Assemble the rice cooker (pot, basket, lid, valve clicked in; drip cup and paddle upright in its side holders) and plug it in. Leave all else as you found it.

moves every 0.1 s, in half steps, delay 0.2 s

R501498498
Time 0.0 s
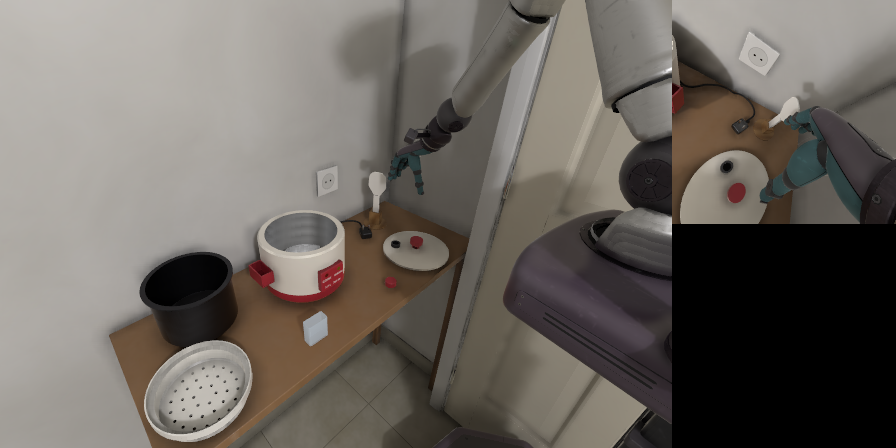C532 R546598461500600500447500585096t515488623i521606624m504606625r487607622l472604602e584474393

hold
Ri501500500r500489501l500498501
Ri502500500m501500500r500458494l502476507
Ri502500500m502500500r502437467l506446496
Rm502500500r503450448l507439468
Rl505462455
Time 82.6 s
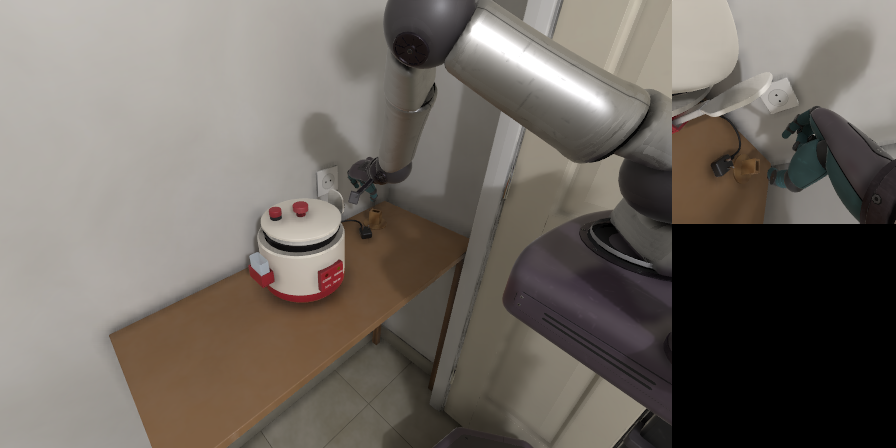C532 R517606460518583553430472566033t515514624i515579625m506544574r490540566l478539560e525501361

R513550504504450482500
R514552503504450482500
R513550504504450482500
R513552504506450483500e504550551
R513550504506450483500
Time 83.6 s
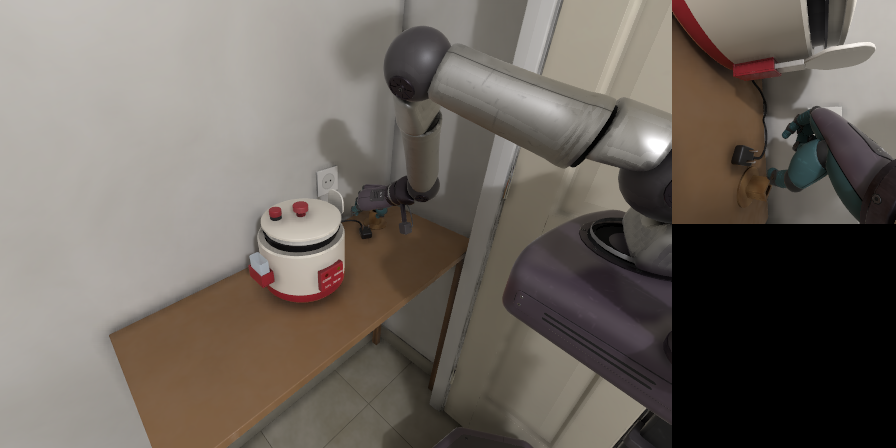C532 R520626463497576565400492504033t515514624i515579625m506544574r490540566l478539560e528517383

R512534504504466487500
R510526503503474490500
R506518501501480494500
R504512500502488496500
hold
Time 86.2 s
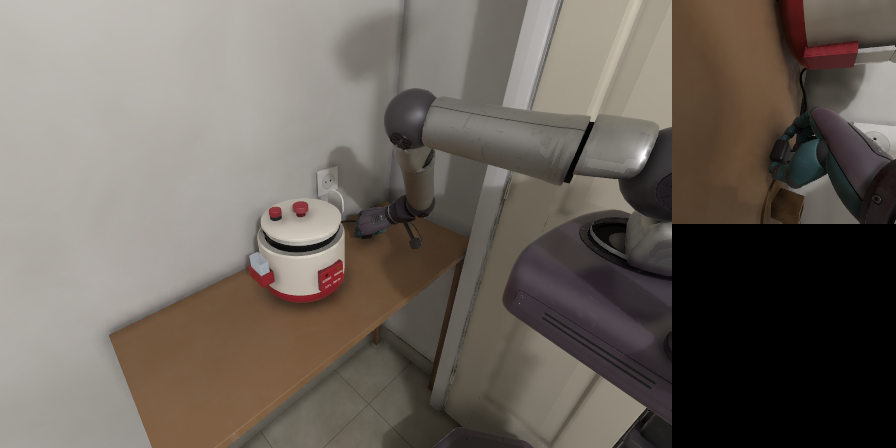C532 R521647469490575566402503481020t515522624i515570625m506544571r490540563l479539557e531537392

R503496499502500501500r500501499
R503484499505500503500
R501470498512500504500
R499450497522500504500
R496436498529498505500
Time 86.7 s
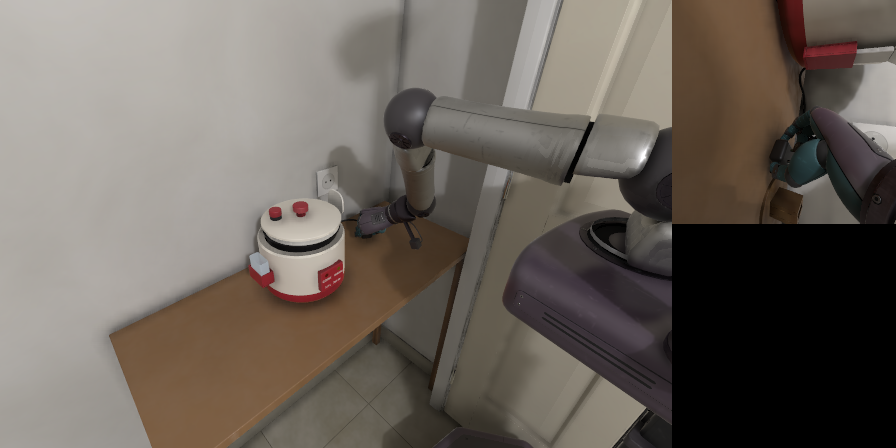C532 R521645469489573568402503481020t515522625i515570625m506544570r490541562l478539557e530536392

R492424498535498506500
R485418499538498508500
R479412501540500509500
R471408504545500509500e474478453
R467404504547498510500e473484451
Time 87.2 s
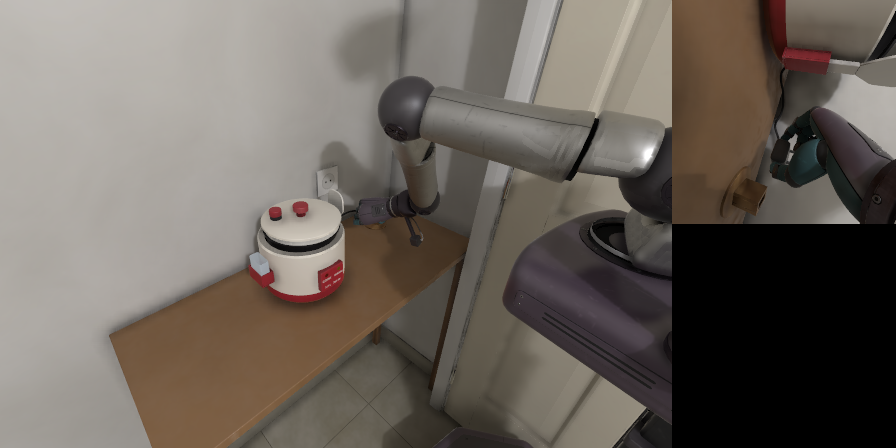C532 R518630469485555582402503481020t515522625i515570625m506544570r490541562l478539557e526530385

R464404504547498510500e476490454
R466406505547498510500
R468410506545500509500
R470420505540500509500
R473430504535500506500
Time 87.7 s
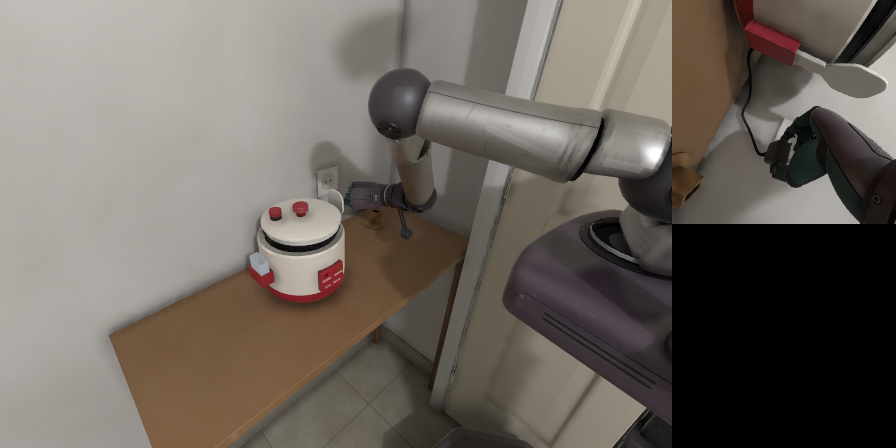C532 R511610471482526595402503480020t514522625i516570625m506544570r490541562l478539557e522527376

R480444504527500504500
R485456504521500504500
R492472503
R497484501507500504500
hold
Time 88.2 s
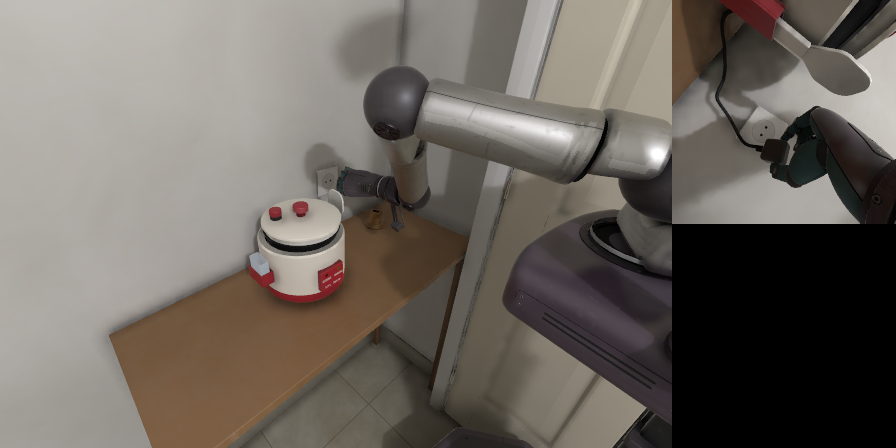C532 R506599472481508598402503481020t514522625i516570625m506544570r490541562l478539557e520526372

hold
Rt502504499i500497500
hold
Rt502507499i500494499
Rt502517496i502484496m500500499l501501499
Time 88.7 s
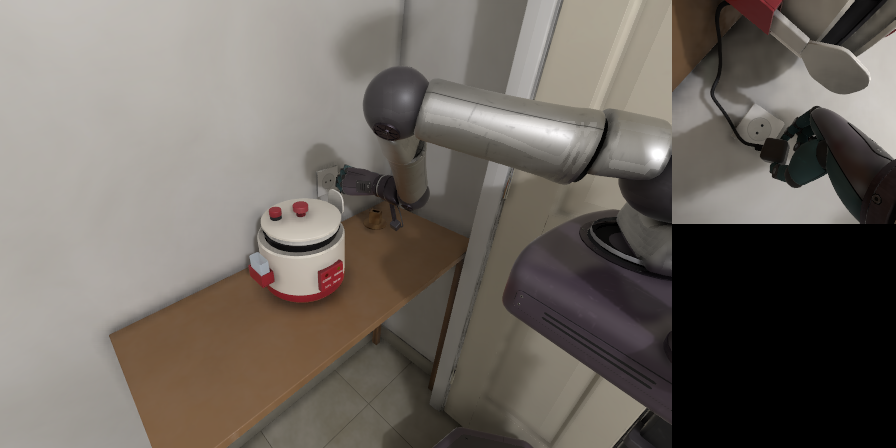C532 R506598472481507598402503481020t515522624i515570626m506544570r490541562l478539557e520526372

R503498499500498500500t503528491i504473490m500500497r500500498l501501498
R500500500495496497500t504534488i505467487r499500497l501501498
R499500502488494496500m500500497l500500498
R497502505481490493500m500500497r500501497l500500498
R496502507473484491500m500500497l500500498
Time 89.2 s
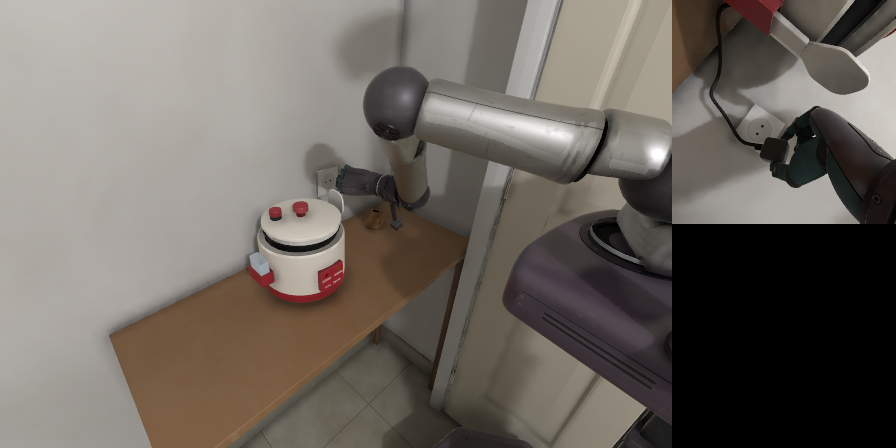C532 R506599472480509597402503479017t516524624i515569625m506544567r490541560l479540554e520526373

R494504508468480488500t503533488r500501497l500501498
R493504510463478488500m500501498
R493504510462478486500
R493506510461478485500
R493504510461478485500
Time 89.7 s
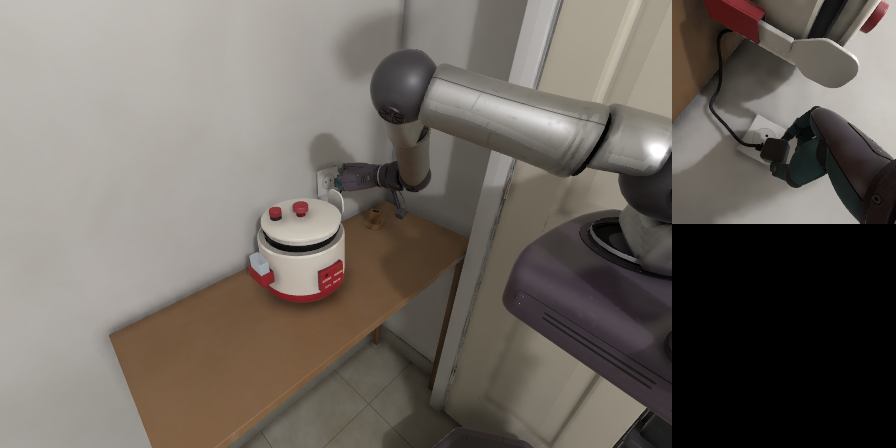C532 R504601474469531590406505466018t515524624i514569625m506545563r490542556l478541552e524520377

R493506510460478487500
R492504512460478487500
R494504513462478486500
R494504513464480487500
R496504509468482488500
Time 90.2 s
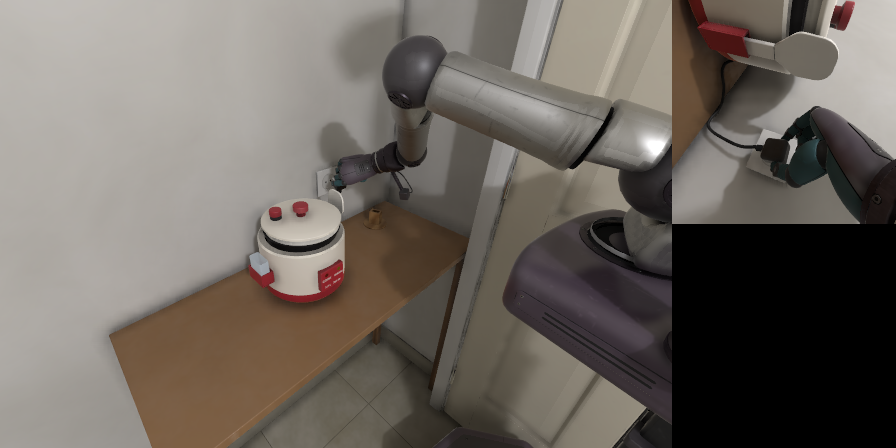C532 R501603475461557573413503451018t515524624i514569625m506545563r490542556l478541552e529518385

R496504507473486491500
R497502505479488494500
R498502504485490495500
R499502502488494496500
R500500500
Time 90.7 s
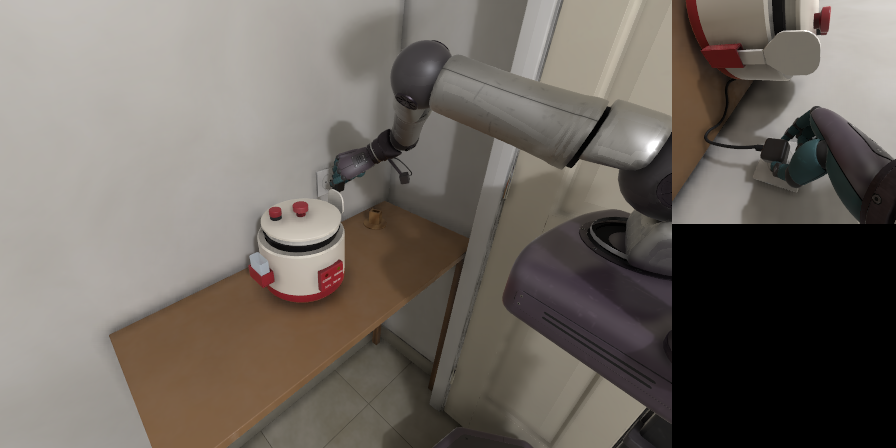C532 R500605477459571557418499442018t514524624i514569625m506545563r490542556l478541552e533520391

hold
hold
hold
R496496509496498498500
R491496518494496499500
R487496521
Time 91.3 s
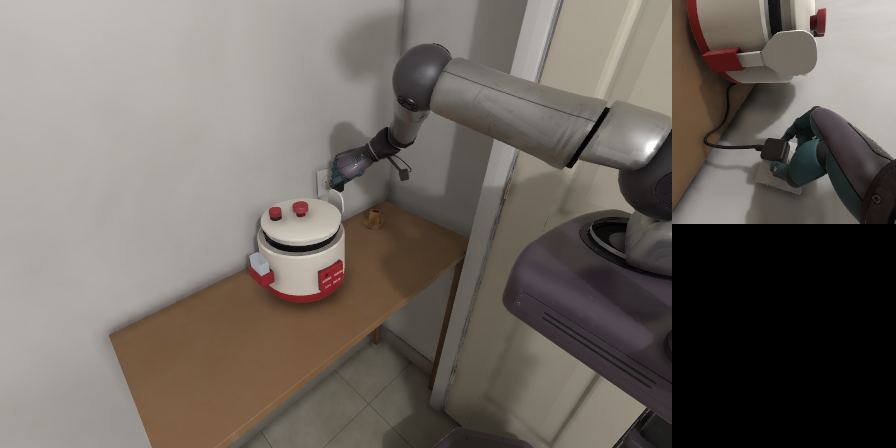C532 R499605477459573554419498441018t514524624i515569625m506545563r490542556l478541552e533521392

R488496519496498500500
R488498514
R489500513
R489502513
R489504513
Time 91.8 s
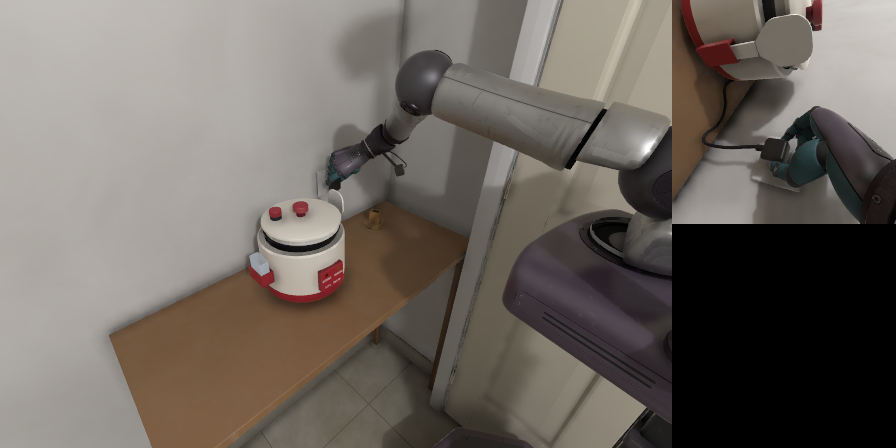C532 R496605481459575551420497440018t514524624i515569625m506545563r490542556l478541552e535524395

hold
hold
hold
hold
hold
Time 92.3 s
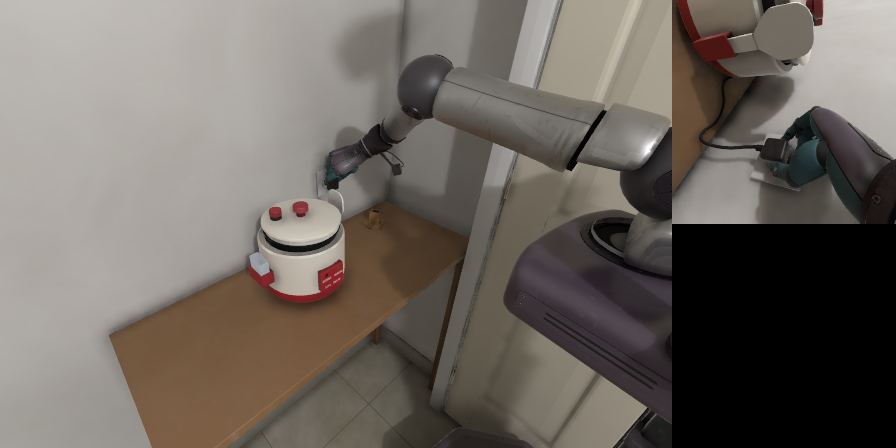C532 R495605482459575551420498440017t515524624i515569625m506545563r490542556l478541552e536525396

R495502506
R490502511
R487502516
R485502517t503533488r500501499l500501499
R483502521
R479502523
R479504525
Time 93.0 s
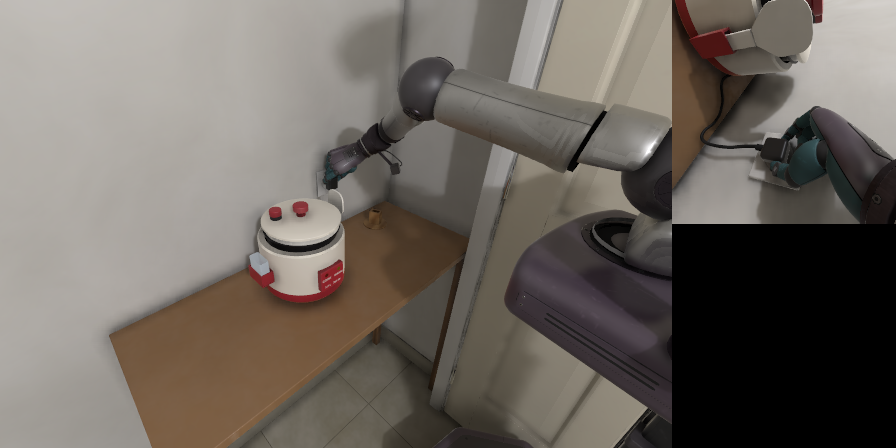C532 R494605483459575551420498440017t516524624i515569625m506545563r490543556l478542551e537527398

R479504525
hold
hold
R479506523
hold
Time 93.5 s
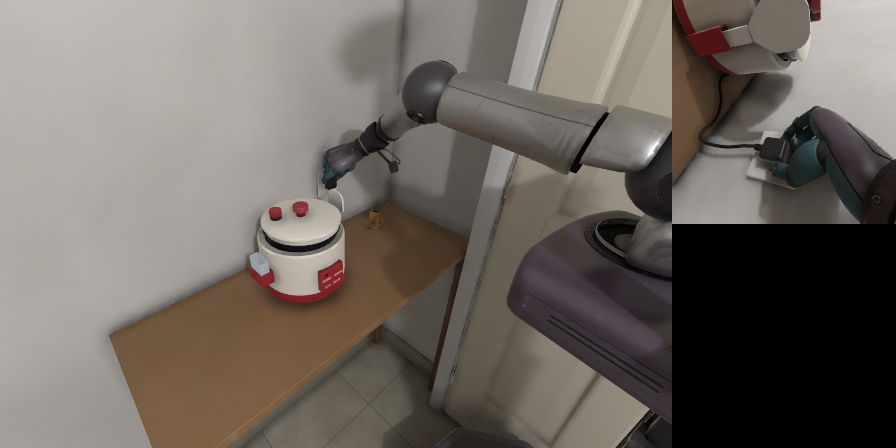C532 R493605484459576550421497439018t517524624i516568625m506545563r490543556l478542551e538528399

hold
R487504516
R494502508t500526492i502476492e493502492
R498500504t500509498i500491498
R502498501t500499500i500501500
R503498499502502501500t500497500i500503500
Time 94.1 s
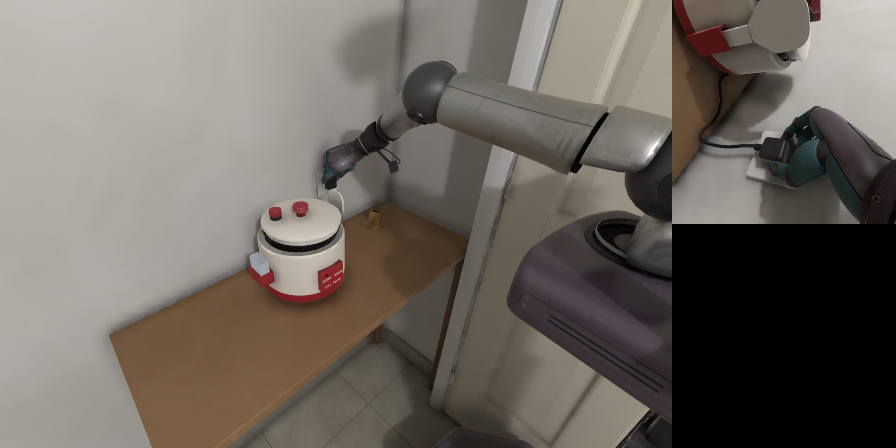C532 R493605484459576550421497439018t517523624i517568625m506545563r490543556l478542551e537528398

Rt500496500i500505500
Rt499493500i499509501m500499505r500498504l501498503
R503496499t498495500i498511501m500498507l501497505
R510486489t498498500i497511501m500498507r500498507l500499503
R515474479i497511500m500500506l500499505
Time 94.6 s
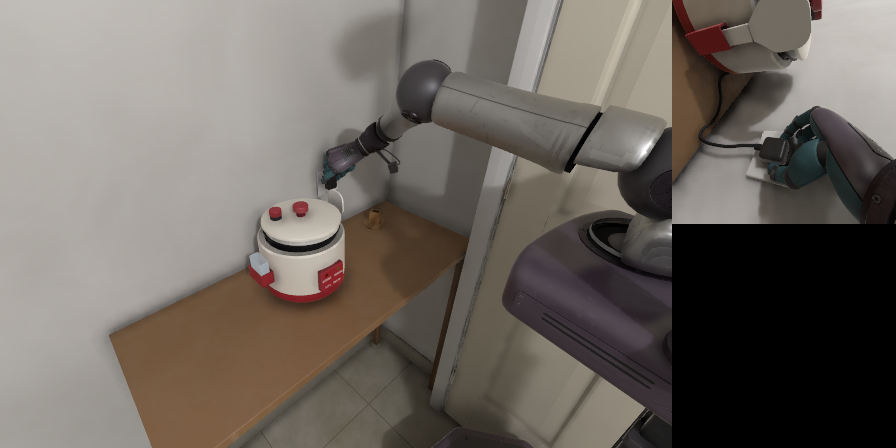C532 R494605484459575551420498440026t517517624i517572625m506544566r490542558l478541552e536527397

R524464470m500501504r500500504
R534462463i500498500m500501503r500500502l501499504
R542458456i501494500r500500502
R548458448t500491500i501503500r500500502
R551458443t500488500i501509500
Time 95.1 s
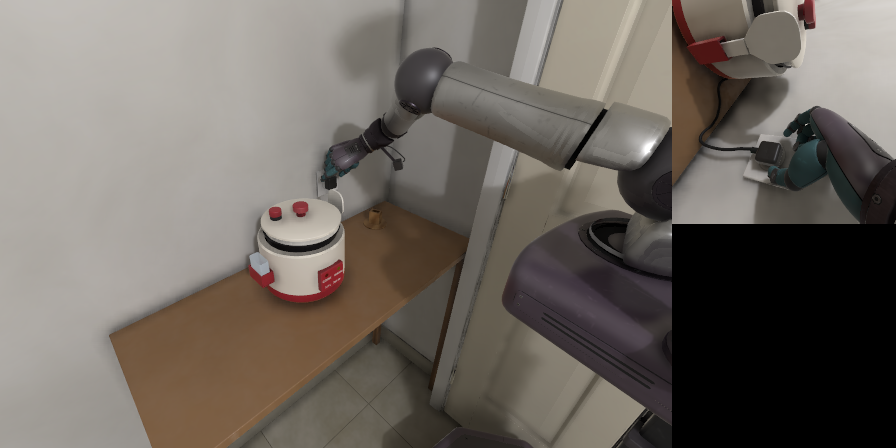C532 R497600479459575552420498440032t515516624i514582625m506544574r490541564l479539559e534519392

R555460440i500509500
R549464446
R543470454
R529480470
hold
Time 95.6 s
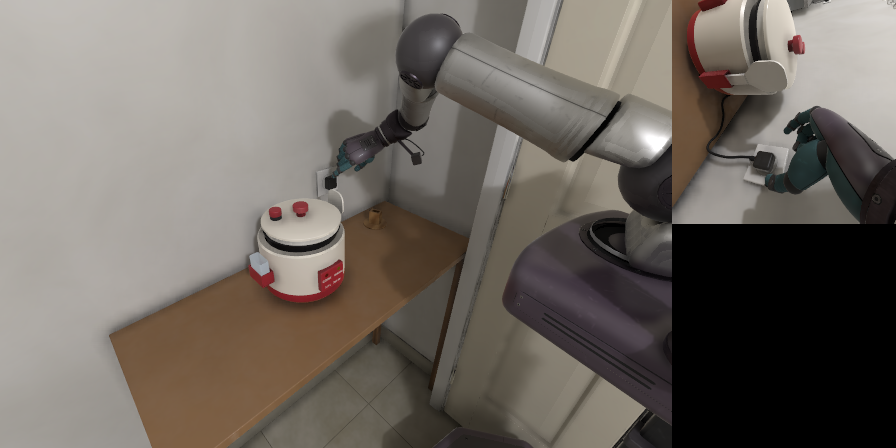C532 R507592469459575552420498440047t515504624i515589625m506544574r490541566l479539559e533508385

hold
hold
R503498499
hold
hold
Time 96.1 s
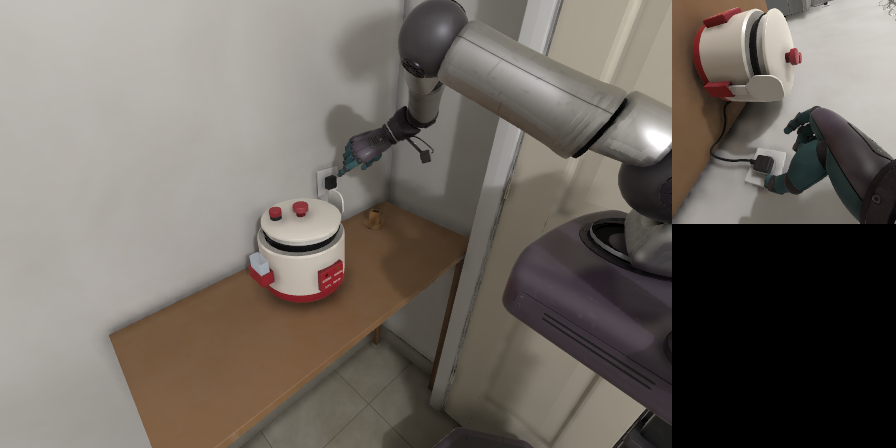C532 R509590466459575552420498440047t515504624i515589625m506544574r490541566l479539559e533507384

hold
hold
hold
hold
hold
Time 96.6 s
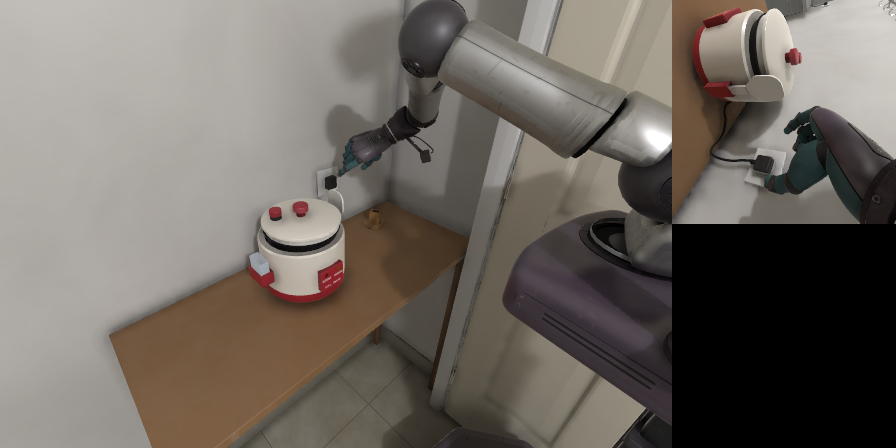C532 R509590466459575552420498440047t515504624i515589625m506544574r490541566l479539559e533507384

done
